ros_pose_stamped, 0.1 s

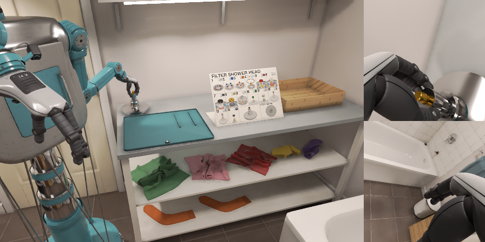R 524 -217 1229, 0 0 -100, 100 0 0, 96, tips 15 -12 123, 21 106 124, 4 106 125. L -59 664 912, -1 0 -100, -8 -100 0, 26, tips 14 -28 124, 24 -69 125, 6 -70 125. Base. Camera 898 -427 1465, -43 77 -47, 88 48 -3
right_pose: {position: {x: 0.5239, y: -0.2169, z: 1.2289}, orientation: {x: -0.707, y: -0.707, z: -0.001, w: 0.001}}
right_gripper: {position: 0.0960}
right_thumb: {thumb_x: 0.0150, thumb_y: -0.0120, thumb_z: 0.1231}
right_index: {index_x: 0.0212, index_y: 0.1056, index_z: 0.1243}
right_middle: {middle_x: 0.0040, middle_y: 0.1063, middle_z: 0.1253}
left_pose: {position: {x: -0.0595, y: 0.6643, z: 0.9118}, orientation: {x: -0.999, y: 0.039, z: 0.003, w: 0.002}}
left_gripper: {position: 0.0258}
left_thumb: {thumb_x: 0.0144, thumb_y: -0.0284, thumb_z: 0.1240}
left_index: {index_x: 0.0244, index_y: -0.0689, index_z: 0.1246}
left_middle: {middle_x: 0.0057, middle_y: -0.0695, middle_z: 0.1247}
base: {forward: 0.0000, left: 0.0000, turn_left: 0.000}

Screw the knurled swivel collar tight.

right_pose: {position: {x: 0.5241, y: -0.2160, z: 1.2289}, orientation: {x: -0.707, y: -0.707, z: 0.000, w: 0.001}}
left_pose: {position: {x: -0.0594, y: 0.6653, z: 0.9088}, orientation: {x: -0.963, y: 0.271, z: -0.001, w: 0.003}}
left_gripper: {position: 0.0108}
left_thumb: {thumb_x: 0.0174, thumb_y: -0.0559, thumb_z: 0.1141}
left_index: {index_x: 0.0226, index_y: -0.0565, index_z: 0.1211}
left_middle: {middle_x: 0.0056, middle_y: -0.0569, middle_z: 0.1204}
base: {forward: 0.0001, left: 0.0000, turn_left: 0.000}
